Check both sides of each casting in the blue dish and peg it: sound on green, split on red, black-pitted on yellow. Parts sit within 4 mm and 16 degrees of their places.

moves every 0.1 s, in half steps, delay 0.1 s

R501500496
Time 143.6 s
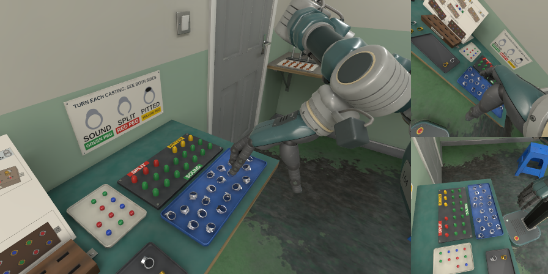C534 R528574328500600500409500542096t515488623i521606624m504606625r487607622l472604602e557518399

B500504500
B500515500
B499531499
R497500490 B499544499
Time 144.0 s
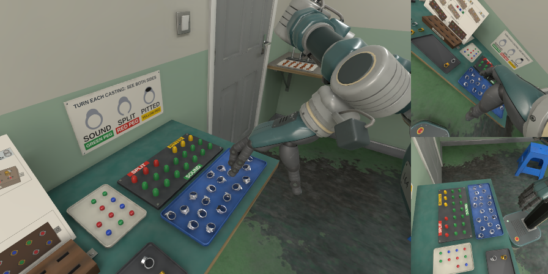C534 R526574325499600499409500543096t515488623i521606624m504606625r487607622l472604602e556518397

B499552500
B499554500
B499550499
B499541499
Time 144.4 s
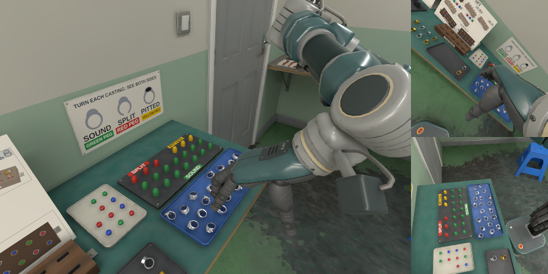C534 R517575304500600500410500543096t515488623i521606624m504606625r487607622l472604602e548518378

B499528499
B500513500
hold
hold
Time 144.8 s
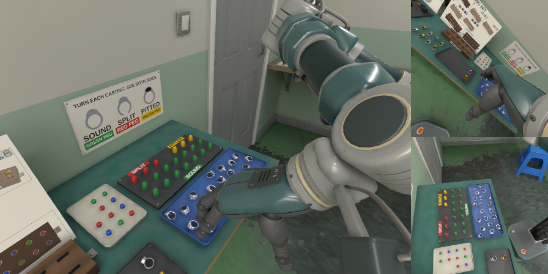C534 R513574294500600500410500543096t515488623i521606624m504606625r487607622l472604602e543518367

hold
hold
hold
hold
